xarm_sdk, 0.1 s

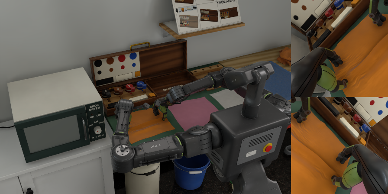R 441 196 15, 1 0 -100, 98 20 1, 42, tips 15 19 124, 24 76 125, 6 76 125, -10 40 66, -21 39 59. L 442 388 15, 0 0 -100, -98 21 0, 43, tips 15 -18 124, 23 -76 125, 6 -76 125, -10 -40 66, -21 -39 59. Base. Camera -753 804 1056, 76 -33 -57, -40 -92 0
right.set_servo_cartesian([441.1, 195.9, 15.0, 179.6, 0.3, 101.8])
right.set_gripper_position(368)
right.move_thumb(15.0, 19.4, 124.1)
right.move_index(23.7, 76.0, 125.1)
right.move_middle(6.5, 76.0, 125.0)
right.move_ring(-10.1, 40.2, 66.2)
right.move_little(-21.1, 38.8, 59.4)
left.set_servo_cartesian([442.1, 388.2, 15.0, 179.8, 0.1, -102.0])
left.set_gripper_position(379)
left.move_thumb(15.0, -18.0, 124.4)
left.move_index(23.3, -75.7, 125.1)
left.move_middle(6.4, -75.8, 124.9)
left.move_ring(-9.8, -40.0, 65.9)
left.move_little(-21.0, -38.8, 59.4)
base.move(0.0, 0.0, 0.0)

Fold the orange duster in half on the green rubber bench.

right.set_servo_cartesian([442.0, 195.3, 11.6, 179.7, 0.5, 101.9])
right.set_gripper_position(365)
right.move_thumb(14.2, 20.3, 124.5)
right.move_middle(6.5, 76.8, 125.5)
right.move_ring(-10.2, 40.2, 66.4)
right.move_little(-21.6, 38.6, 59.3)
left.set_servo_cartesian([442.1, 388.7, 12.2, 179.4, -0.1, -102.0])
left.set_gripper_position(366)
left.move_thumb(15.5, -19.7, 124.3)
left.move_index(23.6, -76.4, 125.6)
left.move_middle(6.4, -76.7, 125.6)
left.move_ring(-9.9, -40.1, 65.6)
left.move_little(-21.4, -39.6, 58.9)
base.move(-0.1, 0.0, 0.0)
